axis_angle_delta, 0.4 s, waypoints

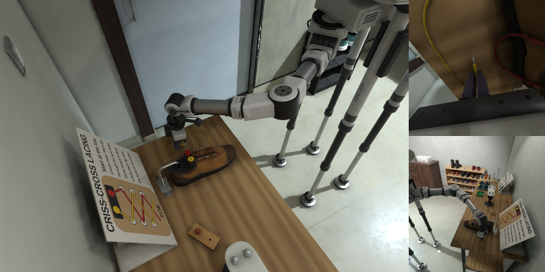R 866 -7 831, 13 -1 -99, 6 100 0, 6. Camera 981 686 1734, -20 -59 -78, -92 39 -6

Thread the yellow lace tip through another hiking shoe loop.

position: -1.8 -0.3 7.6; rotation: -0.04 0.88 0.47 0.2; gripper: 0.0
